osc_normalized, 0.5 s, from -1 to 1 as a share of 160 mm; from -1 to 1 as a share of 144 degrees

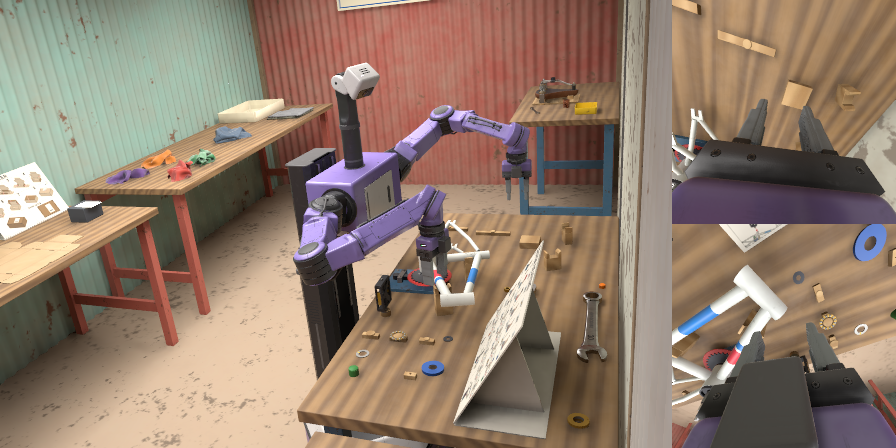R 411 -271 162, 0 0 -100, -15 -99 0, 61. L 473 351 172, 0 0 -100, 98 22 0, 46. Base. Camera 1015 -1712 933, -49 79 -35, 87 48 -13

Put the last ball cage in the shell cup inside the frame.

[-0.002, -0.005, 0.000, 0.000, 0.000, 0.000, -0.30, 0.008, -0.005, 0.001, 0.000, 0.000, 0.000, 0.03, 0.003, 0.000, -0.056]
